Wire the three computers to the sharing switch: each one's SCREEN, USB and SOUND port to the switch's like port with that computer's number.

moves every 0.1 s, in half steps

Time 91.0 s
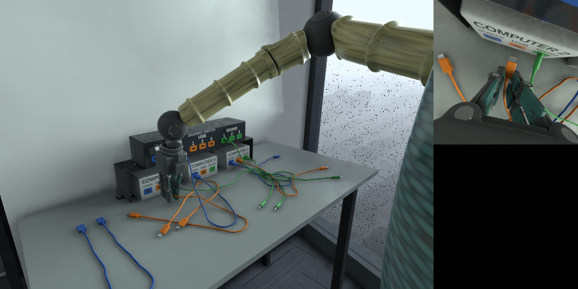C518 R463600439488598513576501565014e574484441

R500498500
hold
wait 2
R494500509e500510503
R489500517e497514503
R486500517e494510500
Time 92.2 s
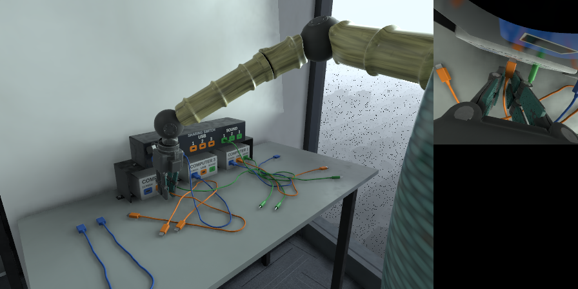C518 R459600443489599512576501565014e572487441

hold
R488500516
R481500523
R483500523
R486500520
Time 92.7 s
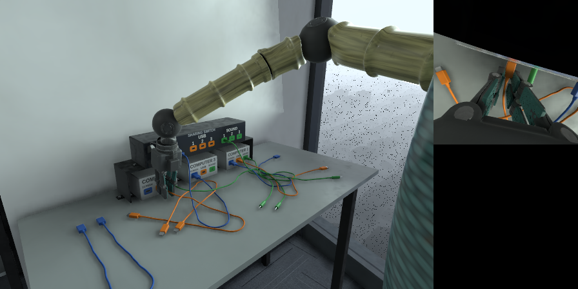C518 R458600444490599512576500565014e571488441

R492500511
R497500506
R499500504
hold
hold
R500498503501500501517
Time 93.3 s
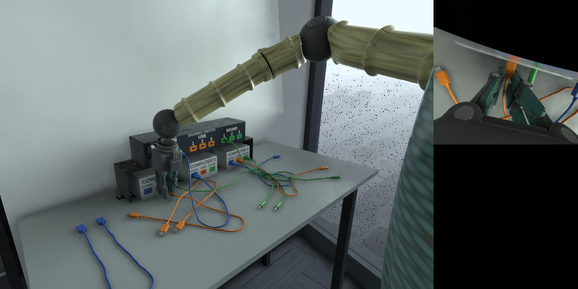C518 R458600444489599512576501565014e571487441

R501496499
R507480493e509492503
R510464487500498500500
R511458483500492500500
R510466479500484497500
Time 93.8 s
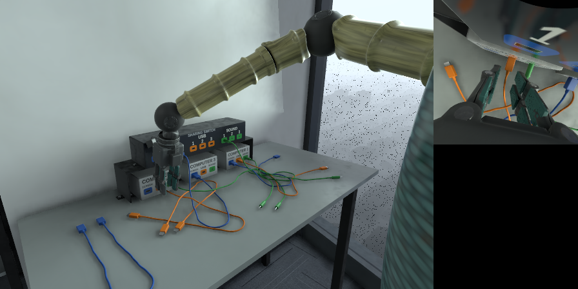C518 R460594442488598513574501567032e574483441

R507478479499472496500
R504488476496460496500e511510508
R505494472496452493500e514520511
R507496470498444493500e509518508
R505494469498442493500e506512506
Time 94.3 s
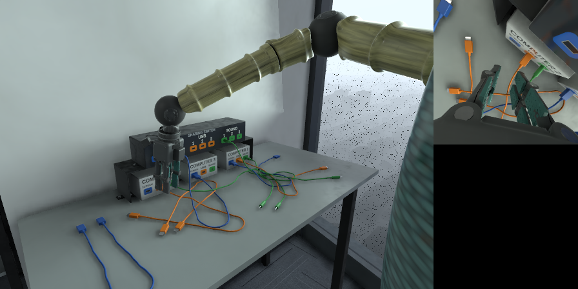C518 R462590435489599506542499591032e577484443

R505496466497442492500e501514504
R505498466498442493500e497514503
R505500469500442492500e494512500
R505498469500440492500e490510499
R505500466501440493500e489508497
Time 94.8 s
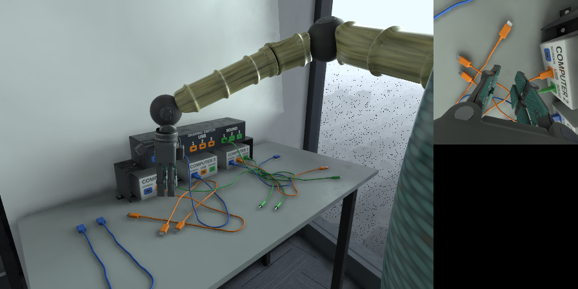C518 R463589426495600499486500599032e576487443

R505500466504442493500e487506496
R507500467504442493500e487506496
R505500469504442493500e486502495
R505502469504442493500e484500493
R505504469506442494500e483498492
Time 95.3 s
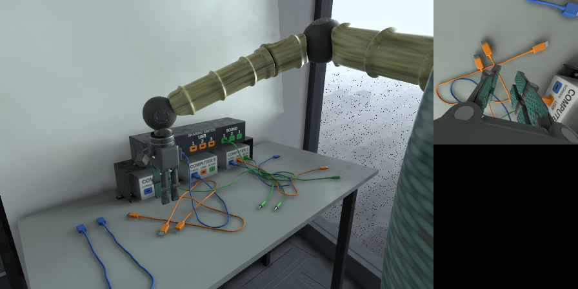C518 R465590417502600502435500576032e573488442

R504506470506444494500e483498492
R505510472507448496500e486504495
R504518473506450497500
R504522476506454497500
R504524476506458497500
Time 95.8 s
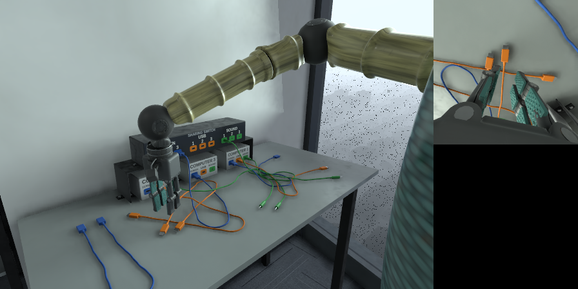C518 R466594409503600508407500536032e569488440

R501520482504468499500e493510499
R501514487503478500500
R503508494501488501500
R500502497500496500500
hold
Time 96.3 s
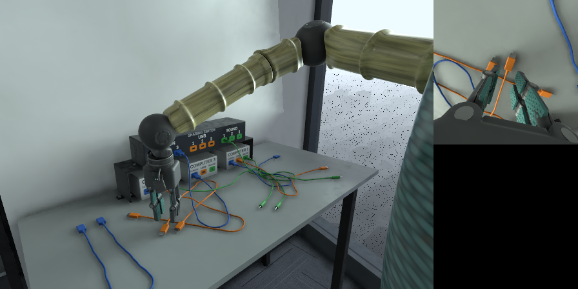C518 R466597406502599511402500518032e567490440

hold
hold
hold
R503514497500506500492
R506530497500512500500
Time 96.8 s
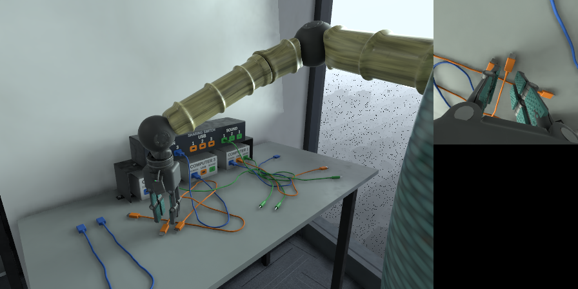C518 R467599406503599511402500521026e567490440

R503534497
R501528499e497520503
R501516499
hold
hold
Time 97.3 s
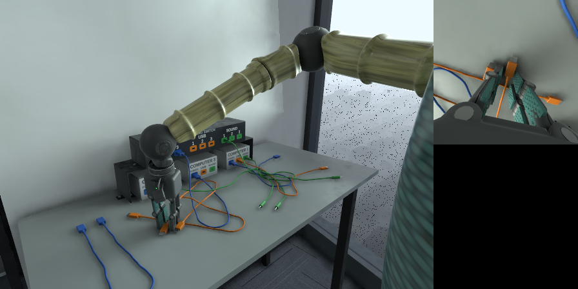C518 R467603406503599511403500523023e566493440

hold
hold
R501504499501500501477
hold
hold
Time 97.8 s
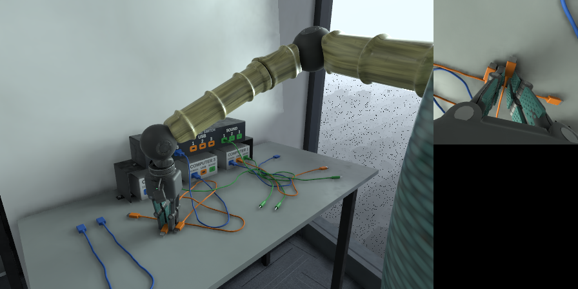C518 R467603406502599511403500523015e566493440

hold
R499494501500502500500
R500472500
R503456503500506500500
R509456508499514501500e520480505
